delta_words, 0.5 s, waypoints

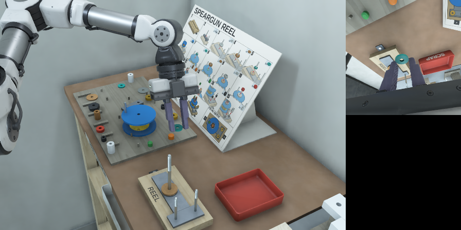R 14 525 691, 13 91 -39, 95 -1 30, 24. Base. Camera 1503, 0 58 81, 100 0 0

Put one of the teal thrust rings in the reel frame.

R left 26 up 48 near 116 tipnear 1 tipright 1 close 9 B500500500
